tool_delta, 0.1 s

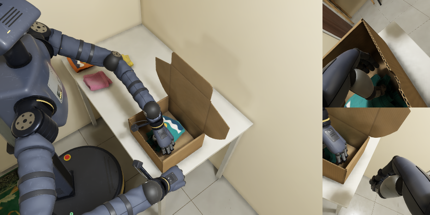R 31 969 366, -5 97 22, 81 -9 58, 0, tips 13 41 124, 22 49 125, 4 51 125, -13 51 121, -28 53 109. L -8 1106 565, -8 99 12, -58 -14 80, 44, tips 15 -17 124, 21 -76 125, 4 -76 125, -12 -77 122, -27 -79 109. Base. Camera 1933, 0 81 59, 100 0 0

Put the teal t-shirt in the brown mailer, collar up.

R500500500500500500500t501504499i501503501m500499500r500499500l500500500 L499500503500500500501t500500500i500500500m500500500r500500500l500500500 B500500500
